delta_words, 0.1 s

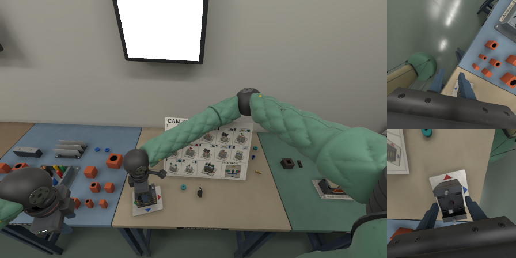R -169 711 360, 0 100 0, 26 0 -97, 64. L -341 579 190, 0 100 0, -25 0 97, 33. Base. Camera 1681, 4 69 73, 100 -5 0

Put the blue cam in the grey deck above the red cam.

R up 23 away 1 L right 0
